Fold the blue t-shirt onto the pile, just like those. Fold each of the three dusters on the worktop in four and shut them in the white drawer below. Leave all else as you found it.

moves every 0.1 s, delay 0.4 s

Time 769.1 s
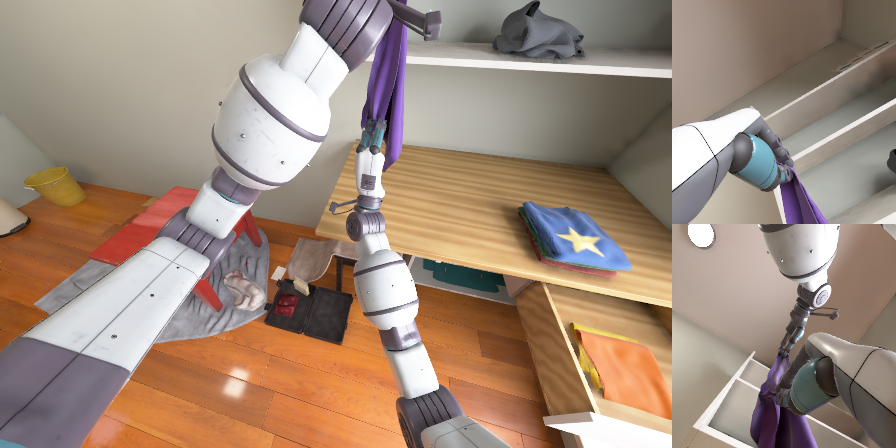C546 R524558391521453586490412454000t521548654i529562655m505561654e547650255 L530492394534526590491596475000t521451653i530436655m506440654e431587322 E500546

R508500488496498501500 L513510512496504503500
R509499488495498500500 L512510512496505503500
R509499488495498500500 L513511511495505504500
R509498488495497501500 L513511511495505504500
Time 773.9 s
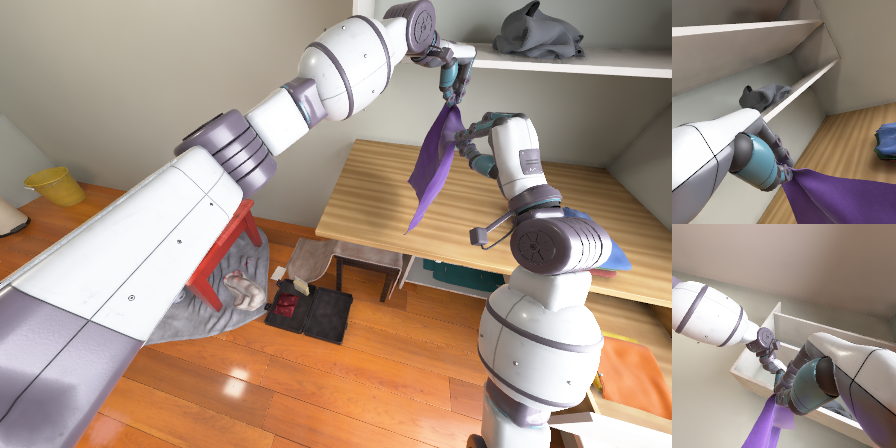C546 R567552361485529595498404529000t521549653i529562655m505560654e576653235 L583551422537591519423542452000t521451653i530436655m506439654e458547333 E500546

hold
hold
hold
hold
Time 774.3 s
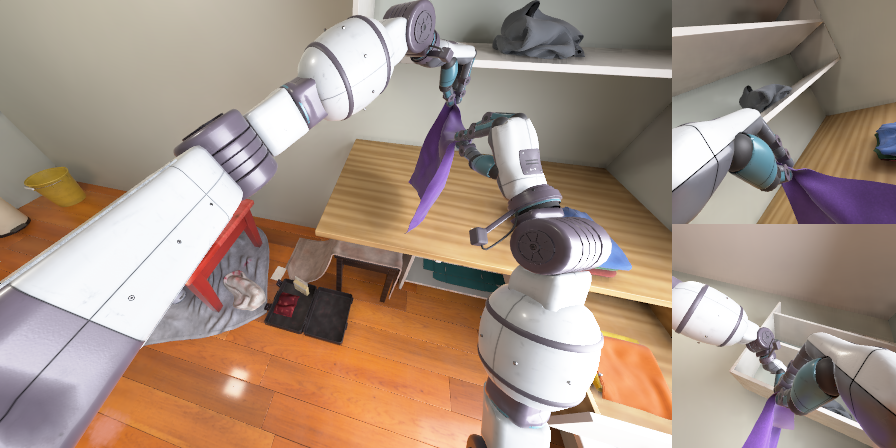C546 R567552361485529595498404529000t521549653i529562655m505560654e576653235 L583551422537591519423542452000t521451653i530436655m506439654e458547333 E500546

hold
R505502498e510499494 L505502499e502497500
R510504497e520498489 L510504497e504495500
R513505496e525496485 L514505496e505494500
R513506496499500500500e524496485 L514505496e506494500
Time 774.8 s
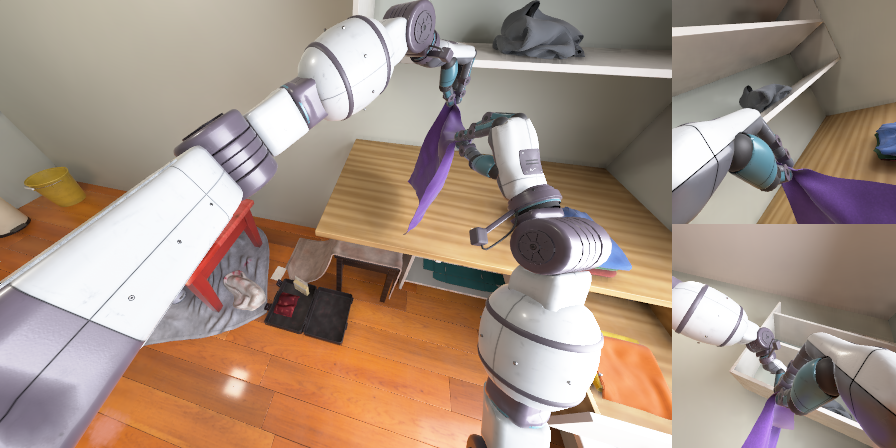C546 R567552361485529595498404529000t521549653i529562655m505560654e576653235 L583551422537591519423542452000t521451653i530436655m506439654e458547333 E500546

R512506496e519496486 L513505497e506493500
R511507497e513498487 L511506497e505494500
R510506497e509499489 L510506498e504495500
R509507497499501501500e508499489 L508507498500501499500e503496500
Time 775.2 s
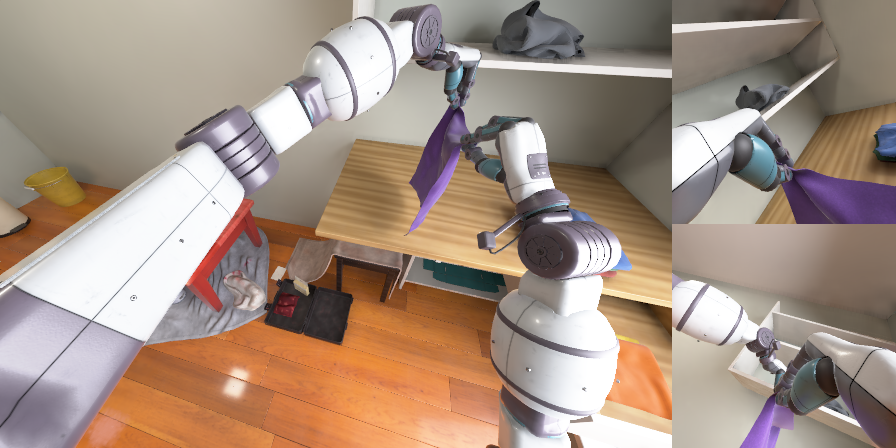C546 R570553360485529595498404529000t521549653i529562655m505560654e582653231 L587553421537591519423542452000t521451653i530436655m506439654e459546333 E500546

R507508498e506499489 L507507499e502496500
R505507499e504499491 L506507499e502495500
R503508499e502500492 L504507499e501496500
R502508499499500500500e501500493 L502508500e499497500
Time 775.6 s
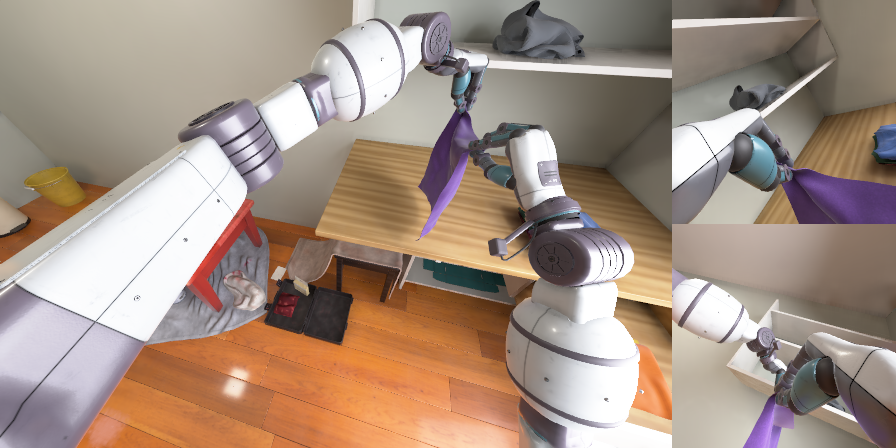C546 R575556358485530594498405530000t521549653i529562655m505560654e589651226 L591556420538591519423542452000t521451653i530436655m506439654e462543333 E500546

R499508500498499500500e500500495 L498508501e497497500
R495508502498499500500e499500498 L495508502e494498501
R490508503498499500500e496501500 L490509504
R487508504498499500500e493502502 L487509505
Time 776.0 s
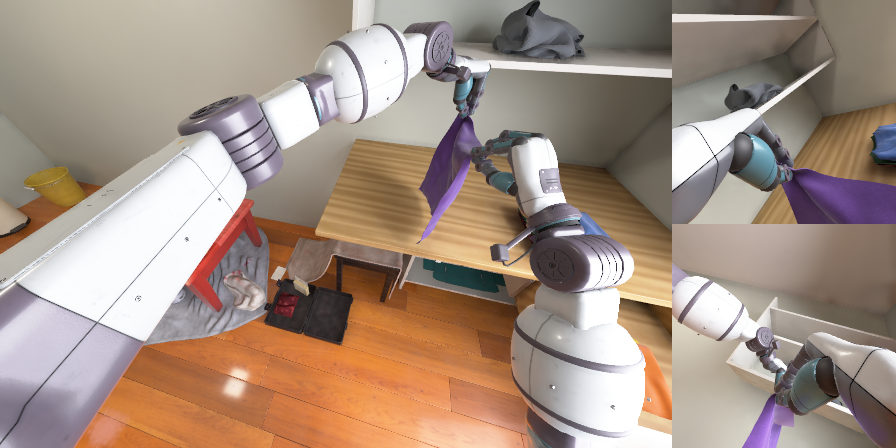C546 R577559358485530594499405531000t521549653i529562655m505560654e591651221 L593559419538590519423543453000t521451653i530436655m506439654e462541333 E500546

R485508504497498500500e490503503 L485508505
R484509504e489503504 L484509505
R483509505498499500500e486504504 L483509505
R482510505498499500500e483505505 L482510504
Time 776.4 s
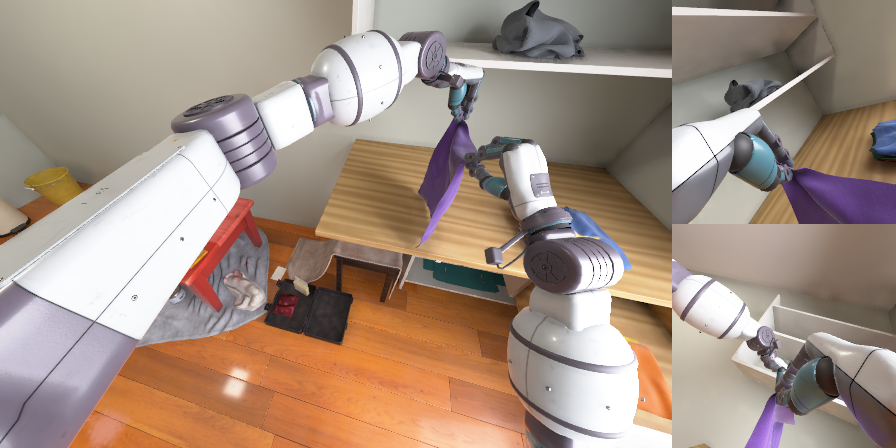C546 R574563358484533593499406533000t521549653i529562655m505560654e590652220 L591562421538590519423543453000t521451653i530436655m506439654e460541333 E500546

R480509506497500500500e481504506 L480509505
R477509506497500500500e486503505 L477510507
R476509506498500499500e492501504 L476510507
R476511506498500499500e497501502 L475512507
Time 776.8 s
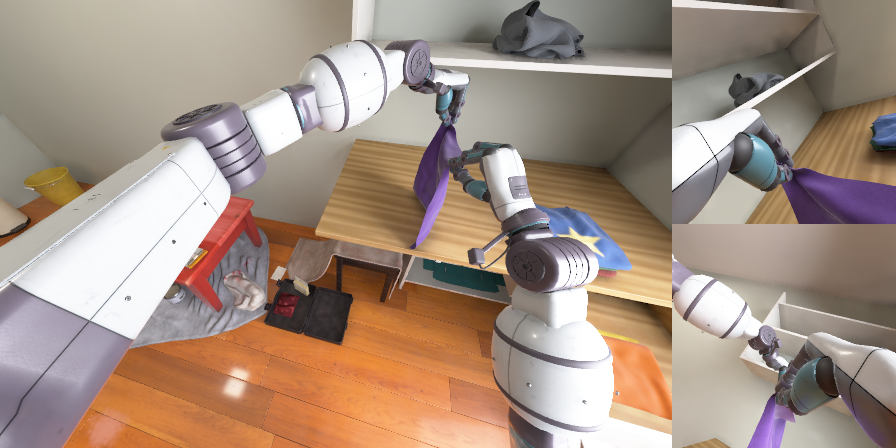C546 R567567360482536592498407536000t521549653i529562655m505560654e586653221 L584566422538590519423543453000t521451653i530436655m506439654e455544333 E500546

R477512506498499500500e498500502 L477512506
R478512506497499500500e494501501 L478513506
R479515506497499500500e496500500 L480516505
R480516505497499500500e501500498 L480517505
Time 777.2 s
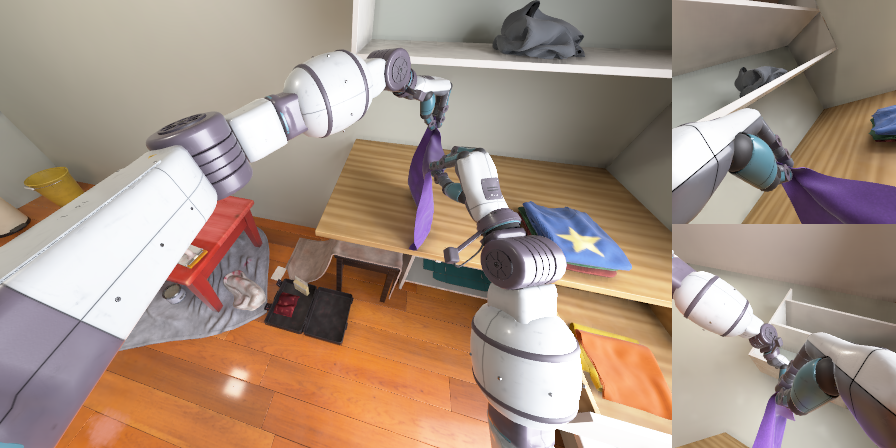C546 R558571363483539591498408539000t521549653i529562655m505560654e580654223 L575570425538590519423543453000t521451653i530436655m506439654e448547333 E500546

R481518505497499500500e501501497 L481519505
R482518505498499500500e501500497 L482519505
R482519505498498500500e503500497 L482519506
R482519505497498500500e499501497 L482519505
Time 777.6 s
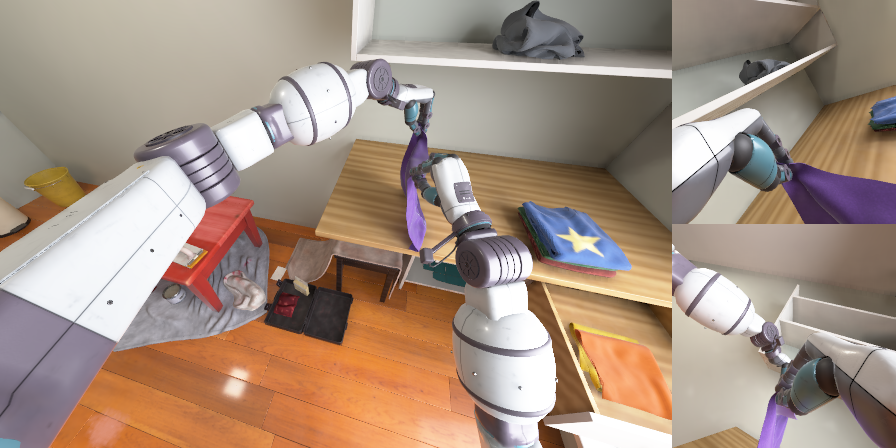C546 R549577366482542589497409542000t521549653i529562655m505560654e578655224 L566576428538590519423543453000t521451653i530436655m506439654e441551333 E500546

R482518505e492502498 L482519505
R482517505498499501500e494501499 L482517505
R482517504498500500500e499500500 L482518505
R483516504498500500500e502499501 L483517505
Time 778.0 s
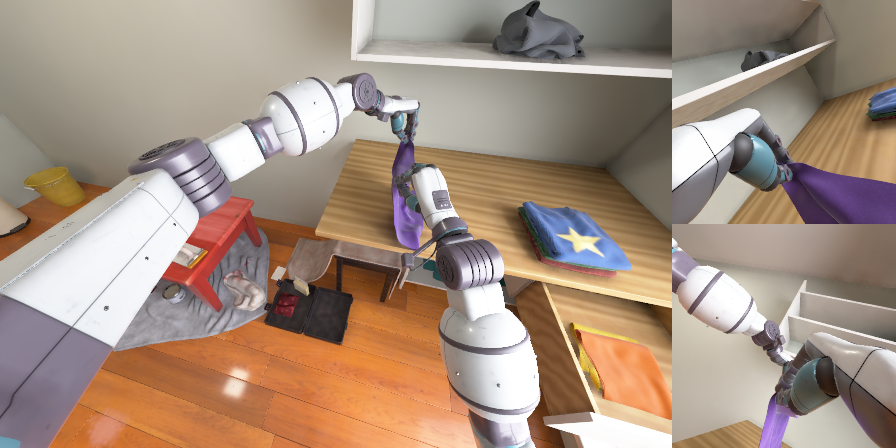C546 R542585368480545587497411545000t521549653i529562655m505560654e578655222 L558584430538590519423543453000t521451653i530436655m506439654e436556332 E500546

R483515504498500500500e501499501 L483516505
R483515504e497500501 L483516505
R483515504498500500500e496501502 L484515504
R484515504e498501502 L485515504
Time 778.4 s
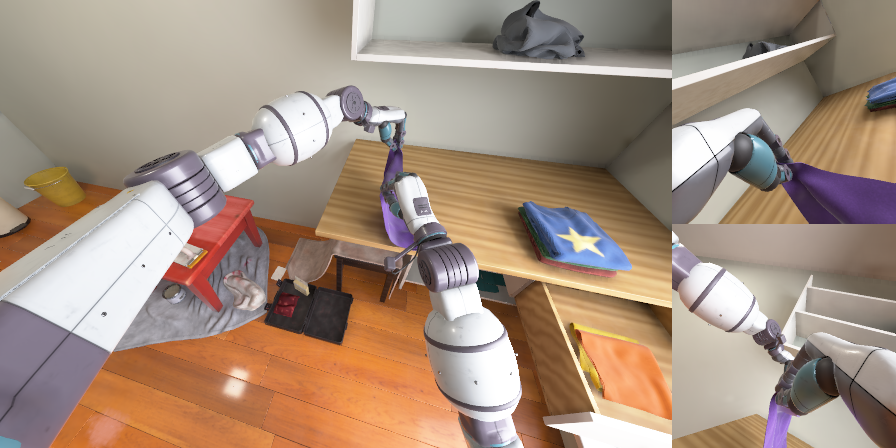C546 R534592370480547586497412548000t521549653i529562655m505560654e576655222 L551591432538590519423543453000t521451653i530436655m506439654e432562331 E500546

R485513504e495500502 L486514504
R487514504498500499500e490501500 L486514504
R486513504e487502499 L486513504
R487512503e486502499 L486512504
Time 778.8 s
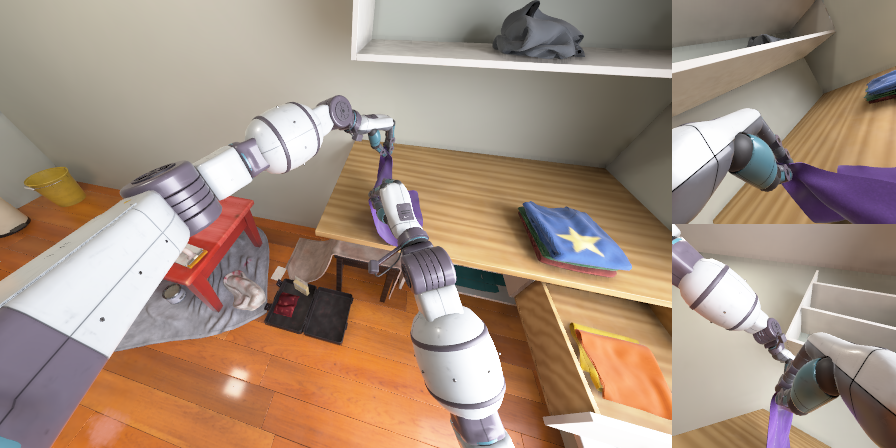C546 R527598372480549584497413550000t521549653i529562655m505560654e575655222 L544598434538590519423543453000t521451653i530436655m506439654e429566329 E500546

R487512503499500500500e487502499 L487512503
R488510503e488502499 L489511503
R489509503499499500500e489501500 L490510502
R491509502e490501499 L491509502
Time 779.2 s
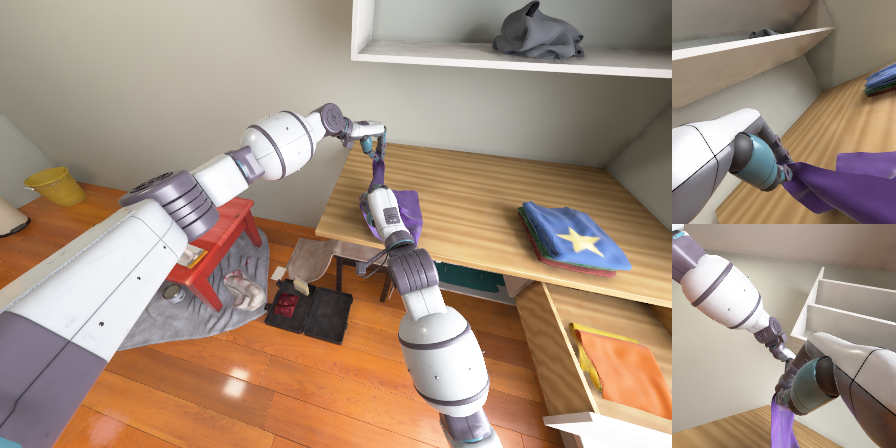C546 R521604373480551584496414551000t521549653i529562655m505560654e571656222 L538604436538590519423543453000t521451653i530436655m506439654e426569328 E500546

R495505501499500500500e494501500 L494506502
R498502500e498500500
L500500500
hold
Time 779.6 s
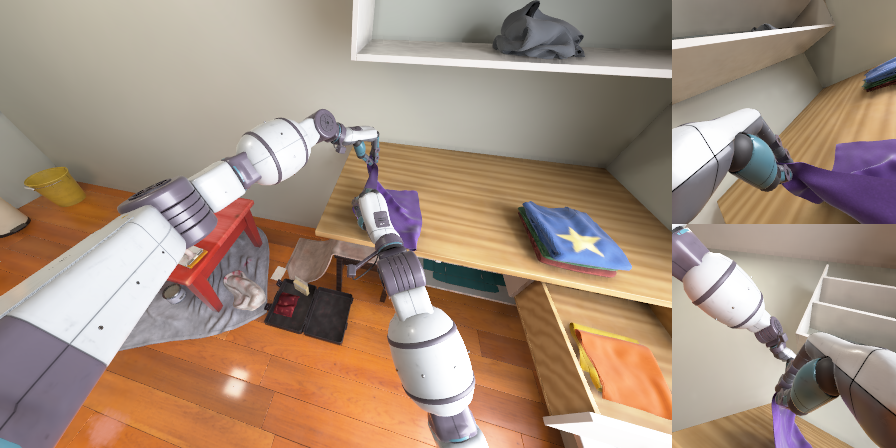C546 R517608375479552583496415552000t521549653i529562655m505560654e566657222 L533608437538590519423543453000t521451653i530436655m506439654e425572327 E500546

R500500500
hold
hold
hold
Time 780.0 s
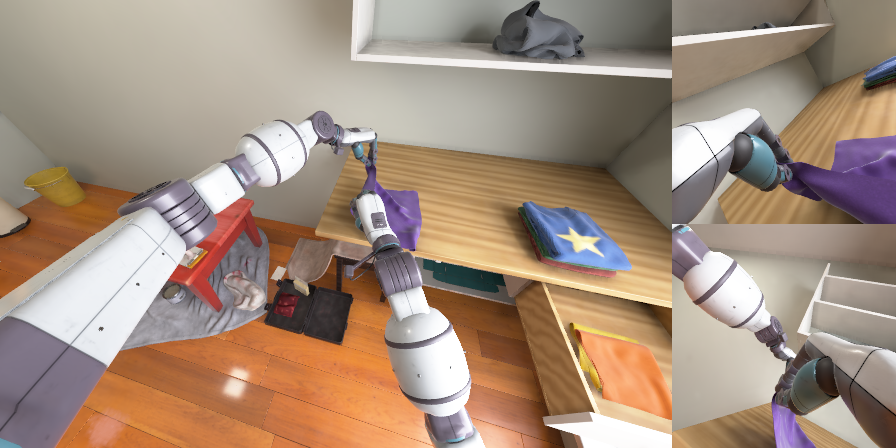C546 R516609375480552583496415553000t521549653i529562655m505560654e565657221 L532609437538590519423543453000t521451653i530436655m506439654e424573326 E500546

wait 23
R497501500 L497501500
R493502500 L493502500
R490503499 L490503500
R490503499 L489503499
R489503499 L489503499
R488503498 L489503498
R488504497 L489503498
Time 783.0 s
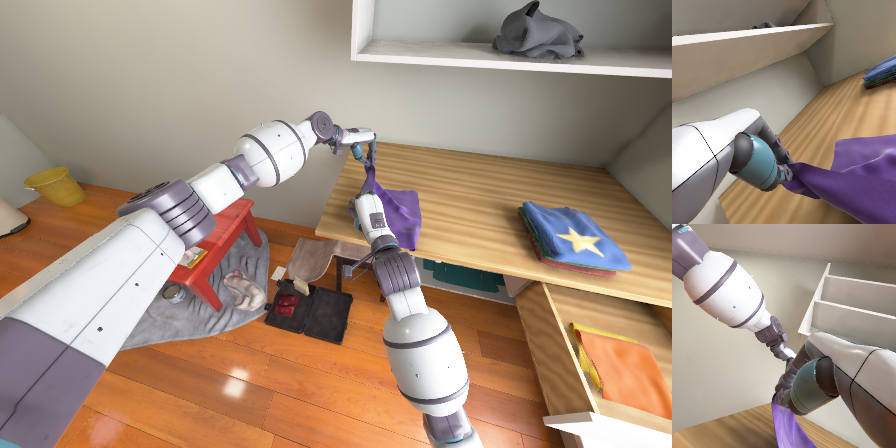C546 R514610375480552583496415553000t521549653i529562655m505560654e563657221 L531609437538591519423542453000t521451653i530436655m506439654e423574326 E500546

R488504496 L487503497
R488503496 L487503497500500501500
R488502495 L488503496
R488502494 L488502495500501501500
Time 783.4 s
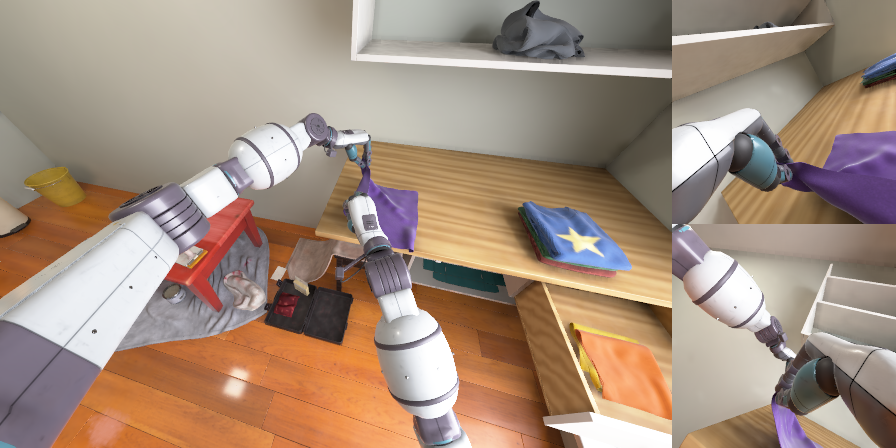C546 R510611374480552583496415553000t521549653i529562655m505560654e558658220 L527611437538590519423542453000t521451653i530436655m506439654e420575325 E500546

R488502494 L488502494499502501500
R488501493 L489501493499503501500e489497497
R488501492 L489501493499502501500
R489502491 L488501493499502501500
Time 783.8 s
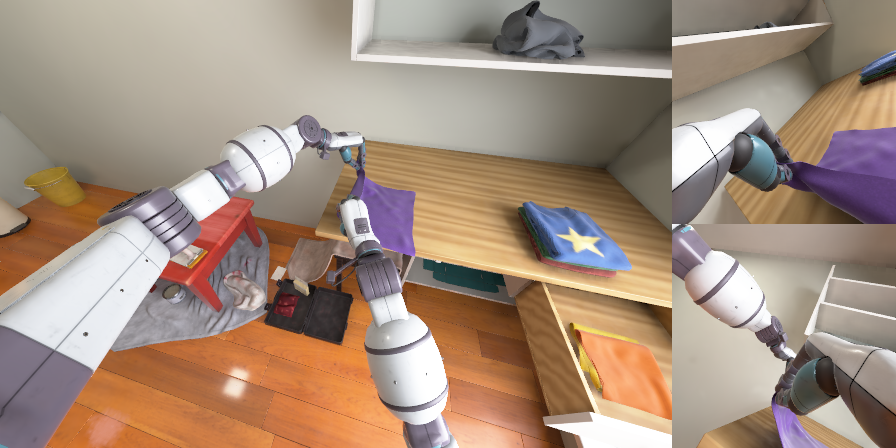C546 R505612373480552583496415553000t521549653i529562655m505560654e553658218 L522612435537591519422542453000t521451653i530436655m506439654e416576323 E500546

R490502491 L490502491499502501500
R490501491e496500493 L490502491499502501500
R490500491e499500494 L491501491499502501500
R492501491e501500494 L492500491499502501500
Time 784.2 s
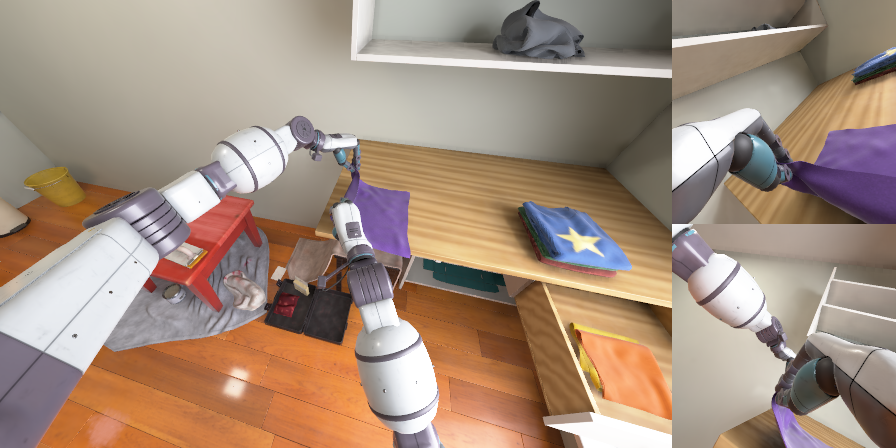C546 R500613370480552583496415553000t521549653i529562655m505560654e548658215 L516613432537591517421540455000t521451653i530436655m506439654e410575322 E500546

R493501492e501500494 L493500492499502501500
R494500492e502500496 L493500493499502501500
R494500493e502500497 L495500493
Re502500498 L497500495
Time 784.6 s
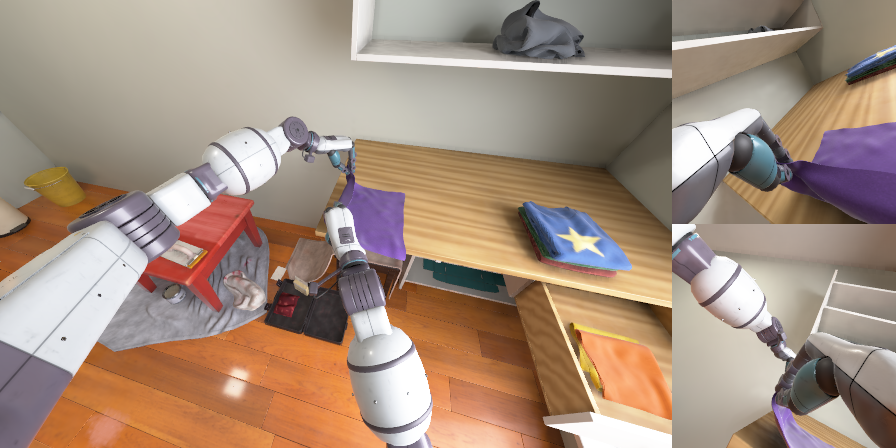C546 R496613366480552583496415553000t521549653i529562655m505560654e545658211 L512613429536592515419539456000t521451653i530436655m506439654e406576320 E500546

R499500499
hold
hold
hold
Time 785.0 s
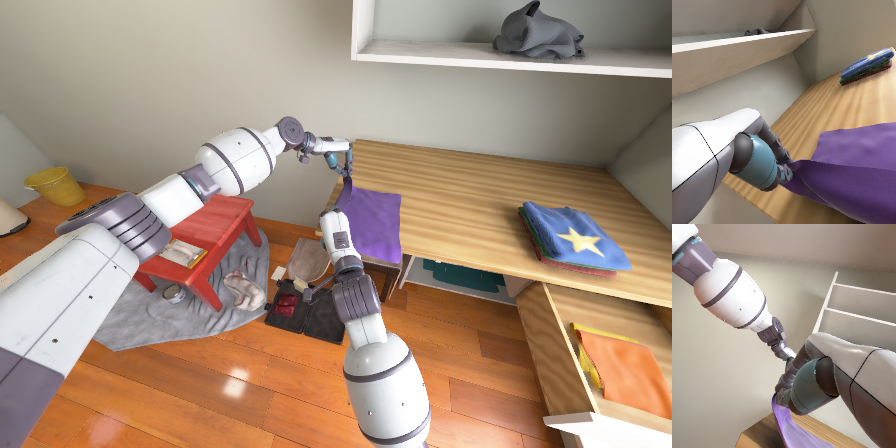C546 R493613363480552583496415553000t521549653i529562655m505560654e546658209 L510613425535593514417538458000t521451653i530436655m506439654e403576319 E500546

hold
R504499499 L504499499
R508499498 L508499499500501501500
R511499497 L511498498
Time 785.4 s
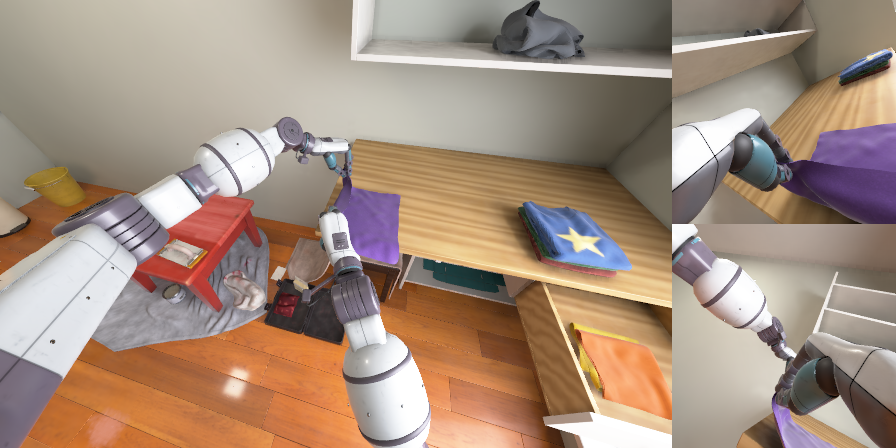C546 R493614363480552583496415553000t521549653i529562655m505560654e546658209 L509613425535593514417537458000t521451653i530436655m506439654e402576319 E500546

R512499497499500500500 L512498498500500502500
R513498497499500499500 L513498497
R513498497 L514498497499500501500
R514500497 L514500497499500501500
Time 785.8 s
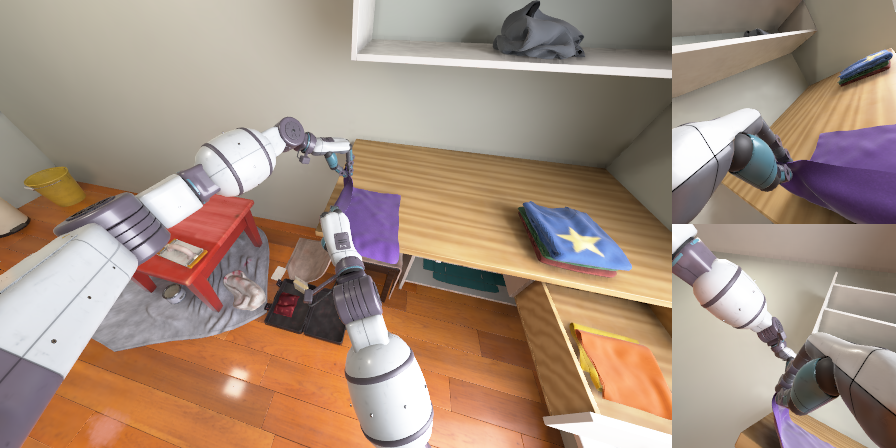C546 R494613362480552583496415553000t521549653i529562655m505560654e548658209 L511613425535593513417537458000t521451653i530436655m506439654e403576319 E500546

R515500497 L514500497499500501500
R516500496499500499500 L515500497499500502500
R516499496 L516499496e509493506
R517500497499501499500 L517499496500500502500e508493505
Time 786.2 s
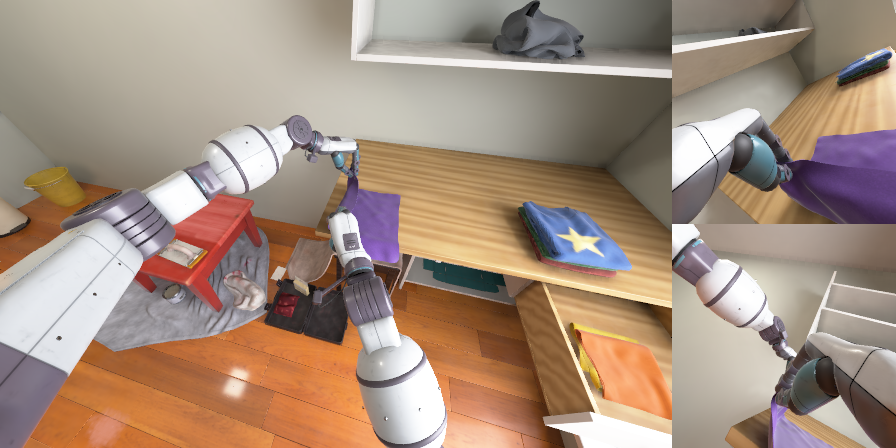C546 R499613361480553582495416553000t521549653i529562655m505560654e553658209 L516612424533594513416535458000t521451653i530436655m506439654e406574321 E500546

R517501497499501499500 L516500497500500502500e509494505
R517502496 L517502496499500503500e511495505
R518503496499500499500e527497499 L517503497499500503500e512494506
R519505496498500499500e528496499 L518505496499499503500
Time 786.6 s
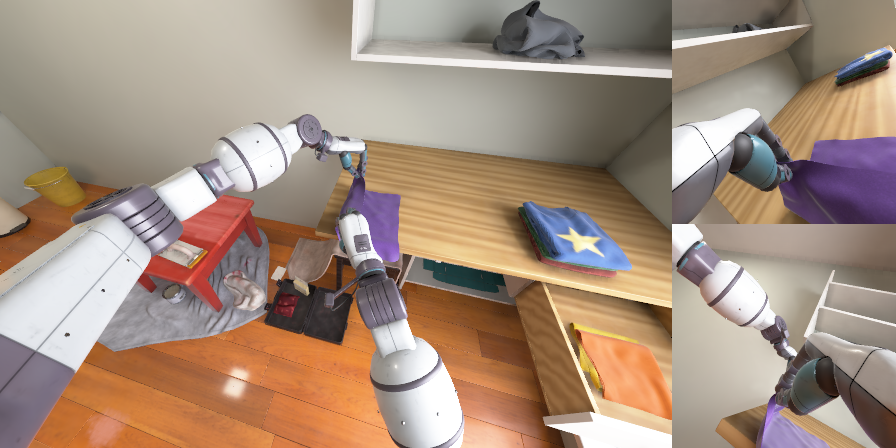C546 R506613359480554582494416554000t521549653i529562655m505560654e561658207 L522613422531594512415533458000t521451653i530436655m506439654e409573323 E500546

R519506497498501499500e524495497 L518506497499499503500
R517507497498501499500e519495494 L518507496499499503500
R516508496e518496493 L517508496499499503500
R516509496498500498500e516496492 L516509497499499503500
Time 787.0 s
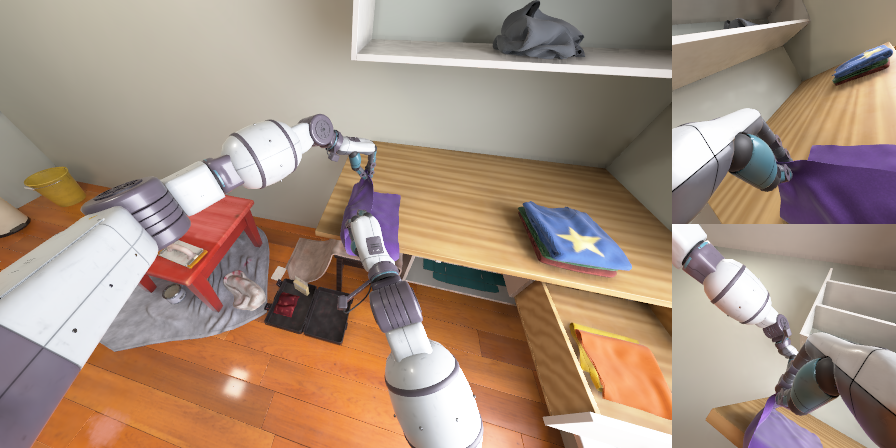C546 R513613358482555581494417555000t521549653i529562655m505560654e569657206 L529613420528596511414529458000t521451653i530436655m506439654e414570325 E500546

R517509497e516496492 L516509497499500503500
R516508497499500499500 L515507497499500504500
R515509496499500499500 L515509496499500504500
R514509497499500499500 L514509497499500503500
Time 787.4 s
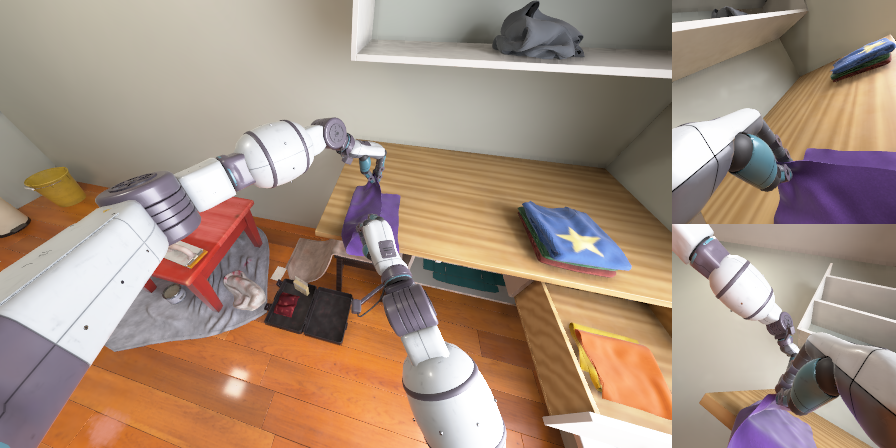C546 R520616356483558580493418557000t521549653i529562655m505560654e578655204 L536616419523597510414525456000t521451653i530436655m506439654e419569327 E500546

R514509497499500499500 L513510498499500503500
R513510498499500499500 L513509498499500503500
R512510497499500499500 L512509498499500503500
R511510497499500499500 L511510497499500503500
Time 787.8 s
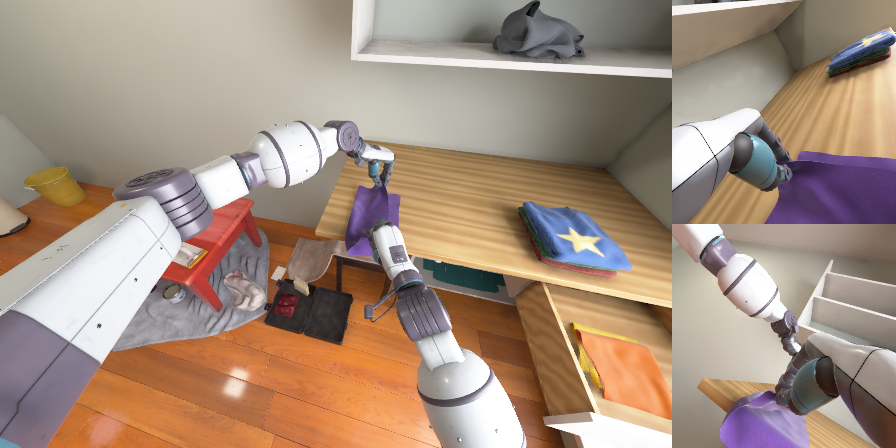C546 R527620354484559579492419559000t521549653i529562655m505560654e584653200 L542620417519598508413520455000t521451653i530436655m506439654e425568328 E500546

R511509497 L510510497500500503500
R510509498499499499500 L509509498500499503500
R509510498 L509509499
R508509499 L508508499499500502500
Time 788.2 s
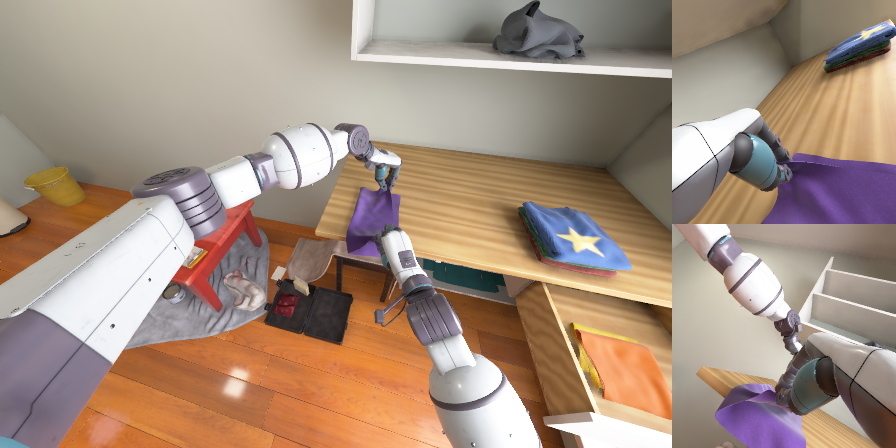C546 R532624353485560578491420560000t521549653i529562655m505560654e589651197 L547624417514599506412516455000t521451653i530436655m506439654e432568329 E500546

R506508499 L507508498
R504504499500500499500 L504504499500500501500
hold
hold
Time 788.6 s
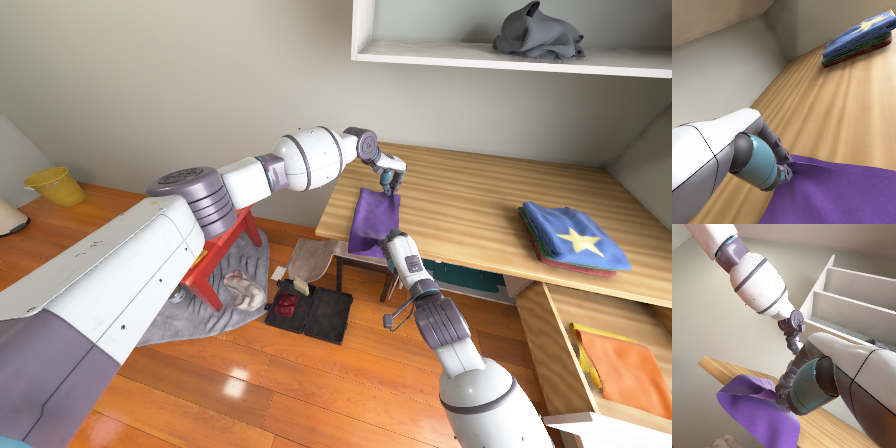C546 R537628352485561577489421560000t521549653i529562655m505560654e593649194 L551628416511599506412512454000t521451653i530436655m506439654e436568330 E500546

hold
hold
hold
hold
